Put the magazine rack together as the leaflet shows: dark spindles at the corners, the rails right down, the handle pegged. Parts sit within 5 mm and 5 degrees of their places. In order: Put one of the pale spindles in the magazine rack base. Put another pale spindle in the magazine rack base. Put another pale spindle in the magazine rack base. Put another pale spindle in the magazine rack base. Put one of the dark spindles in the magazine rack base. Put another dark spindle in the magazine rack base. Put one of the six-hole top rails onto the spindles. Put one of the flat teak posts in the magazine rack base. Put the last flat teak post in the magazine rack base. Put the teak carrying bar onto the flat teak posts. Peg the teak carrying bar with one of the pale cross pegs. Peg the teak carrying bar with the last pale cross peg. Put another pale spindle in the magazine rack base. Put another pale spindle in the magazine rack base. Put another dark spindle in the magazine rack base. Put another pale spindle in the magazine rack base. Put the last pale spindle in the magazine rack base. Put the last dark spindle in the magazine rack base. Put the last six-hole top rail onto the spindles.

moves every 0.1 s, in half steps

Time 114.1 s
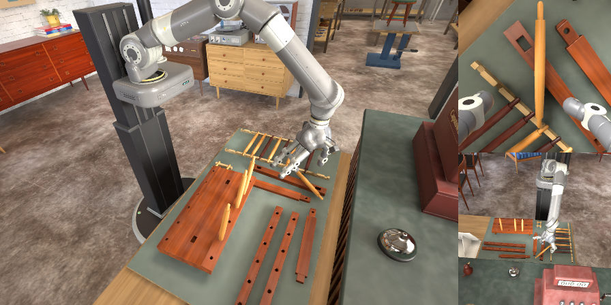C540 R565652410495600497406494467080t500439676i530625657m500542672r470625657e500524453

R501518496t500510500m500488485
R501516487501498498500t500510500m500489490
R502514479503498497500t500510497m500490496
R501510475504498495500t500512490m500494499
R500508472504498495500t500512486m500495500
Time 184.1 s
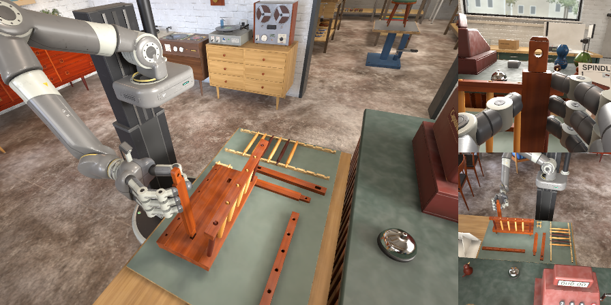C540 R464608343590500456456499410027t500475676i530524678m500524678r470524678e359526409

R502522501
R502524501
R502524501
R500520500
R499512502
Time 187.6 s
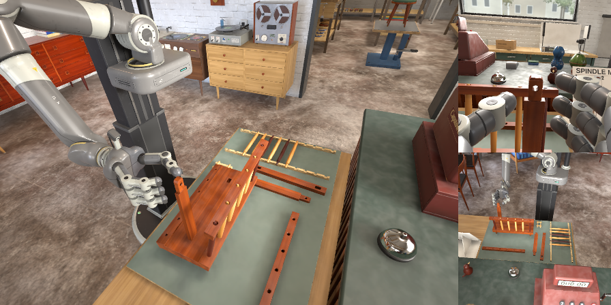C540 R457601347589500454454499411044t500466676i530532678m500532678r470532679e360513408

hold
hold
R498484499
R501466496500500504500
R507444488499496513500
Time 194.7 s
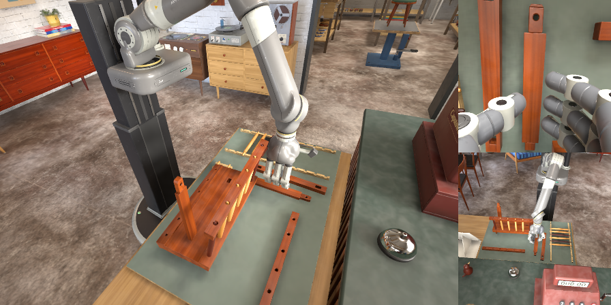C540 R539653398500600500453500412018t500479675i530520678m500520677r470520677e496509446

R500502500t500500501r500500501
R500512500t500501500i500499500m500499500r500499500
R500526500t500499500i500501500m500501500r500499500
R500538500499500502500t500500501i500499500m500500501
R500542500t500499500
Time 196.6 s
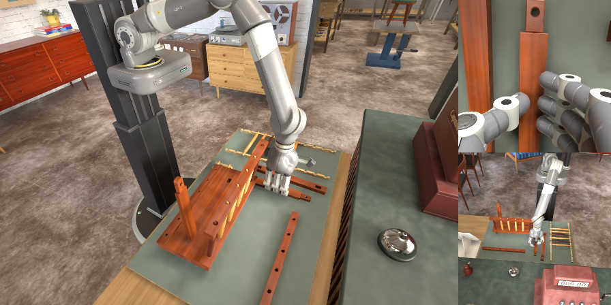C540 R539664398500600500453500412009t500482676i530514679m500514679r470514679e499517444

R500488504
R507476516503504499500
R515466527503508499500
R522470543
R525482551
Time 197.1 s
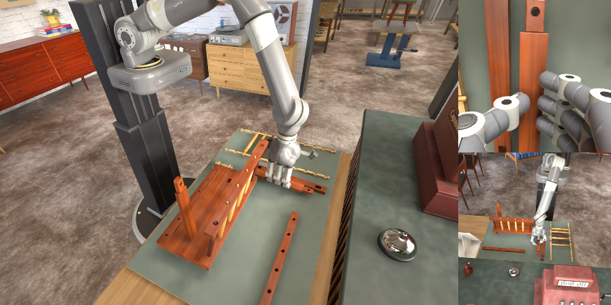C540 R542658404500600501450501414009t500482677i530514679m500514679r470514679e499512449

R525496551499500502500
R520506542
R512514524500498500500
R503516508
R500510500t500505497i500500498m500499498r500499498
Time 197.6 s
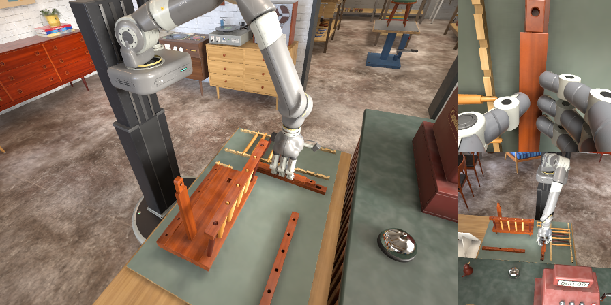C540 R546660413500600501450500413009t500482677i530514679m500514679r470514679e502513455

Rt500493498i500510499m500510499r500510499
Rt500485499i500516499m500516499r500516499
Rt500484500i500516500m500516500r500516500
hold
hold
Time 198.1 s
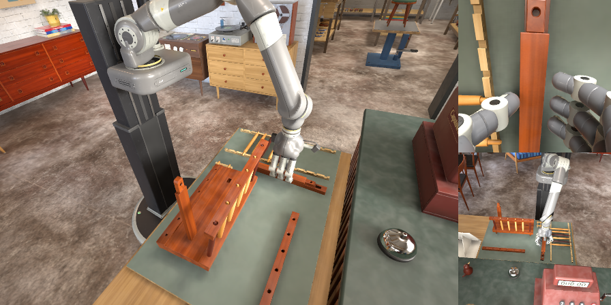C540 R546660413500600501450501413038t500468676i530530678m500530678r470530678e502514455

hold
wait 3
R499500502
R501500503
R503500503
R501500503
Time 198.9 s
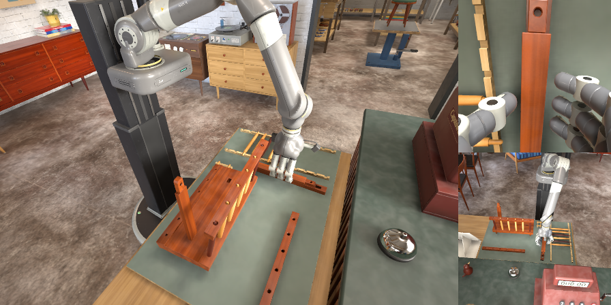C540 R546660413500600501450501413042t500466675i530531678m500531678r470531678e502514455

hold
hold
R501508503498500499500
R501516503
R499518502
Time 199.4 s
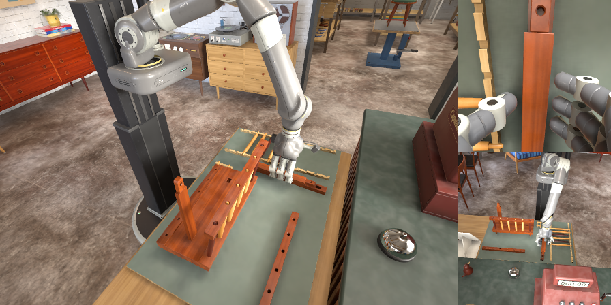C540 R547662414500600500450500413042t500466675i530531678m500531678r470531678e502515455

R500516500t500503500i500497500m500497500r500496500
R500510500t500504500i500496500m500496500
R500504500r500496500
Rt500504500i500496500m500496500r500496500
Rt500504500i500496500m500496500r500496500
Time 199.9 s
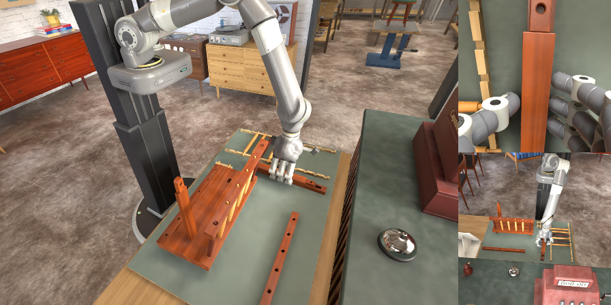C540 R546664414500600500450500413033t500471675i530527678m500526678r470526678e503516455

Rt500504500m500496500r500496500
Rt500501500i500496500m500496500r500496500
Ri500501500m500501500r500501500
Rt500508498i500497499m500497499r500497499
Rt500517494i500493498m500493498r500492497
Rt500523491i500489496m500489496r500488496
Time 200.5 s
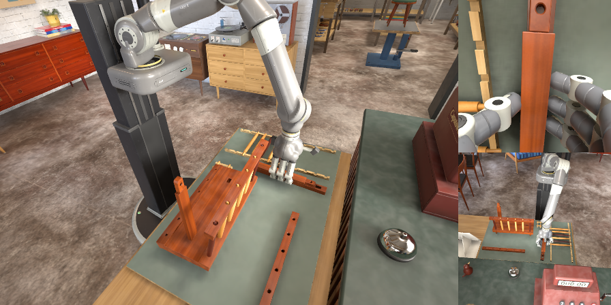C540 R546664414500600500450500413028t500474675i530525678m500525678r470524678e503516455

R500498500t500521492
R500484500i500488496m500488496r500487496
R500468500
R502450507496500494500
R503440514492498486500i500489497
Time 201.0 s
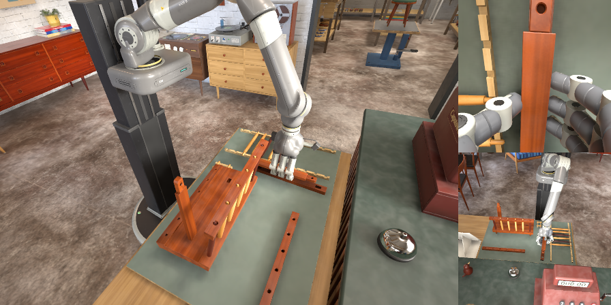C540 R547658414502600499450500413027t500475675i530524677m500524677r470524678e501510457

R505440519487496478500
R503450520483496472500
R501458520482496469500
R500462517483494467500
R496464516481496467500
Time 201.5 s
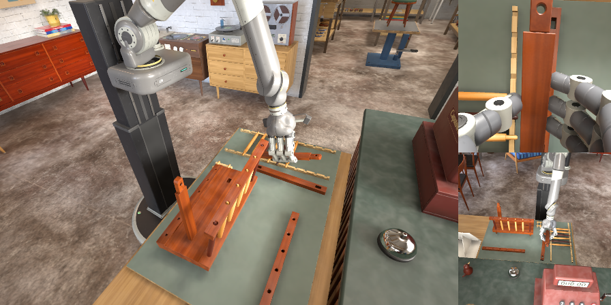C540 R548644420529594484454499411027t500475675i530524677m500524677r470524678e489491454

R495462513480496469500e445470431
R496462516480496469500e454482437
R494464515483496467500e463494445
R491466512483496466500e474502456
R487466510481496465500
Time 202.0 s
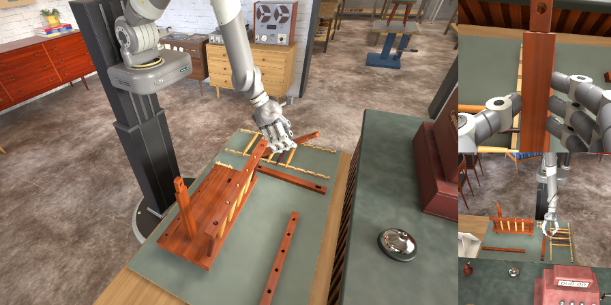C540 R547633423556577469456496410027t500475675i530524677m500524677r470524678e477486439

R482468508481496467500
R477470504481496467500
R469472497481496467500
R461472491481498465500
R451474483483498466500
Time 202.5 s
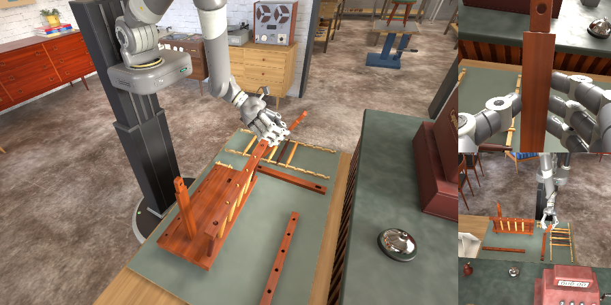C540 R540623423577549460457493410027t500475675i530524677m500524677r470524678e477493429

R442476478483498466500
R427476467483498466500
R413478458485500466500
R407482451488500470500
R405486446490500475500
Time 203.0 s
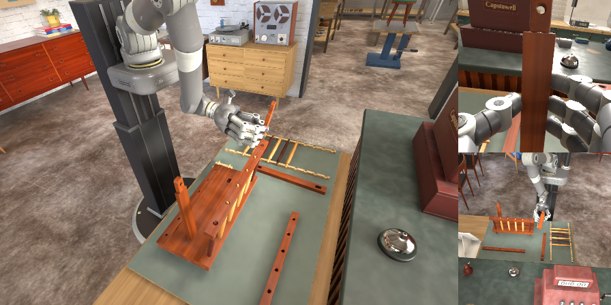C540 R519615414588519456456493410027t500475675i530524677m500524677r470524678e465512406

R405490446495500479500e415550431
R406496444497500480500e417542442
R410504444498498482500e418540451
R415512448501498486500e423536460
R441520464502498490500e446540473
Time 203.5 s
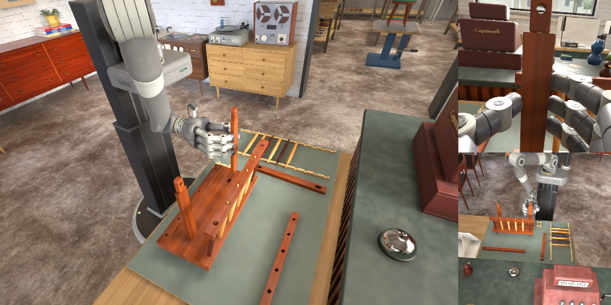C540 R494613399590502456456499410027t500475675i530524677m500524677r470524678e443522391

R470526482500500496500
R490518492
hold
hold
hold
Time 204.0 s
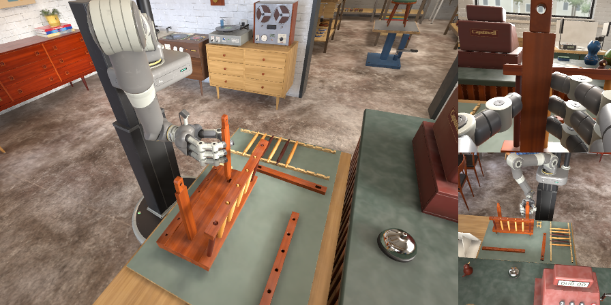C540 R490617397590500456456500410027t500475675i530524677m500524677r470524678e439526389

hold
hold
R502506501500502500500
R502514501500504500500
R502518501498504499500
R500518500
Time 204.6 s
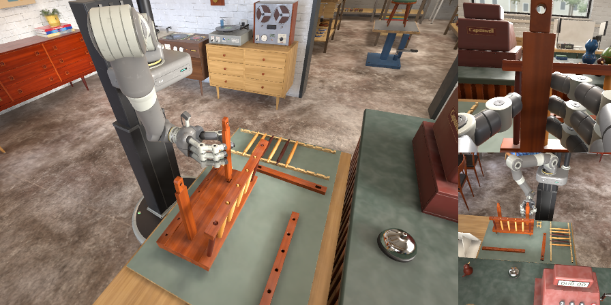C540 R491619397589500454454499411027t500475675i530524677m500524677r470524678e438530387

R500520500
R500520500
R500518500
R500514500
hold
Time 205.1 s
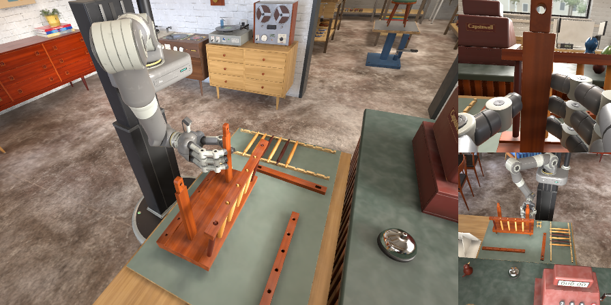C540 R491625397589500454454499411027t500475675i530524677m500524677r470524678e438536386

R500502500
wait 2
R500502500t500510497i500494498m500494498r500494498
Rt500501500i500499500m500499500r500499500
Rt500499500i500502500m500502500r500501500
Rt500498500i500503500m500503500r500503500
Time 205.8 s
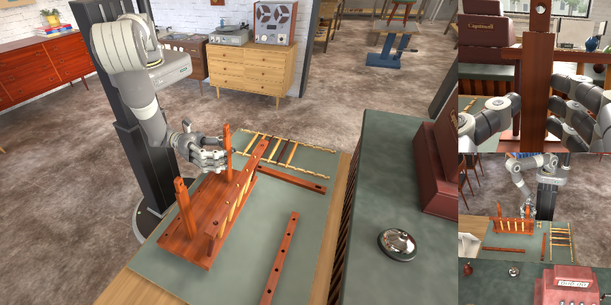C540 R491625397589500454454499411030t500473675i530525678m500525678r470525678e438536386

Rt500497500i500504500m500504500r500504500
R499502502t500495500i500505500m500505500r500506500
R489500506t500495500e496506499
R475498514t500496500m500503500e487506495
R459496527e465516491
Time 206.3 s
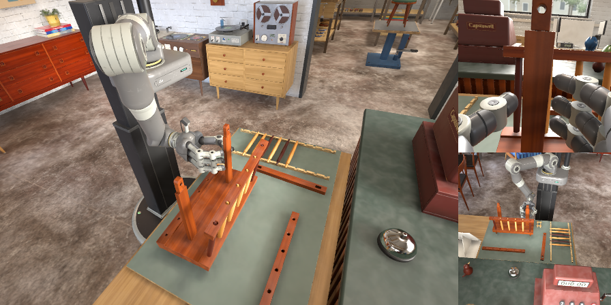C540 R488625398589500454454499411041t500467675i530531678m500531678r470531678e436537386

R452490539501498498500e447520488
R473480552497492497500i500501500e453510488
R508470561494486498500t500502500i500498500m500497500r500497500e482496495
R548470559498482499500t500505500m500498500
R577478551503482503500t500502500m500498500
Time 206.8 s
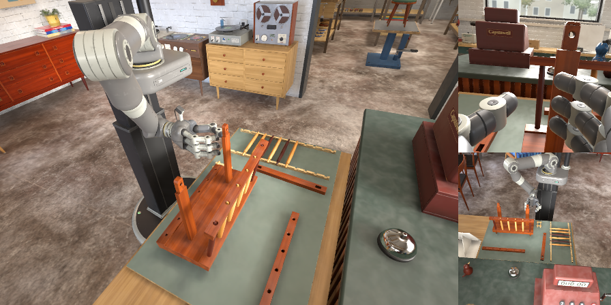C540 R486619413593498462462498407039t500468675i530530678m500530678r470530678e431538385

R592492540506486511500t500506498i500497499m500497499r500497499
R596504529511490517500t500499500i500499500m500499500r500499500e604438542
R594516517515494523500t500499501r500500501e607426557
R591526510517498528500r500501501e604414570
R578530503517500533500
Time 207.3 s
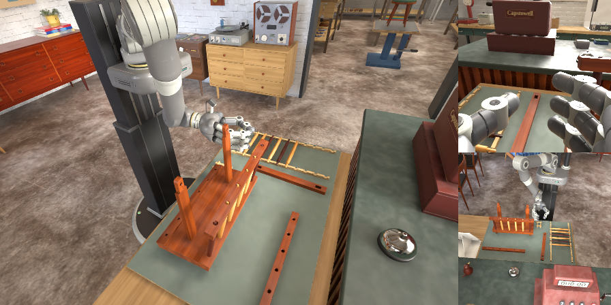C540 R512622420594518471470503405037t500469676i530529678m500529678r470529678e458521397

R565530499517502534500
R555528496517504534500
R550528494517504534500
R543528493516504536500
R540526492514504536500
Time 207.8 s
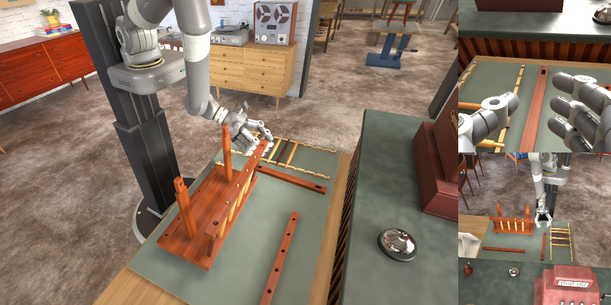C540 R528632419583550474466508406037t500469676i530529678m500529678r470529678e473499420

R535524492514504536500e519442574
R531524491514504536500
R530524490513506537500
R527524491513506537500
R524522492514504536500
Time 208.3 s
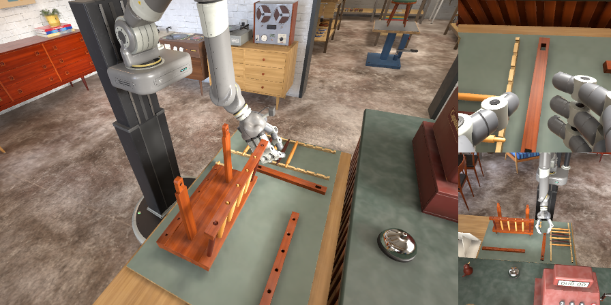C540 R537639416561577480459508409037t500469676i530529678m500529678r470529678e477489435

R523520492514504536500
R521520491514504536500
R520518493514504536500
R518518492512504535500
R518518492512504535500
